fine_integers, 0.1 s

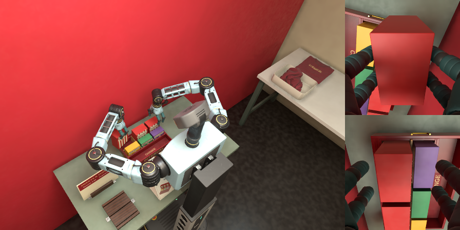R 478 -132 177, -1 0 -100, -100 -1 1, 77, tips 19 -47 131, 19 47 131, -19 47 131, -19 -47 131. L 506 143 203, 0 0 -100, 97 24 0, 51, tips 19 33 131, 19 -34 131, -19 -34 131, -19 34 131. Base. Camera -325 562 1548, 43 -45 -78, -64 -76 9
47761,-13151,17671,22233,-22103,-9,7733,1855,-4679,13090,1857,4674,13120,-1857,4660,13124,-1857,-4657,13118,50597,14323,20254,-19285,-24727,8,5094,1876,3313,13081,1857,-3401,13123,-1857,-3383,13147,-1857,3359,13139,0,0,0

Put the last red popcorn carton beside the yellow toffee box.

47755,-13138,17675,22234,-22106,-7,7807,1855,-4702,13088,1857,4720,13107,-1857,4699,13121,-1857,-4677,13119,49625,11138,21187,-21426,-22926,65,3599,1876,2806,13054,1857,-2512,13021,-1857,-2564,13043,-1857,2643,13047,-18,-20,-2
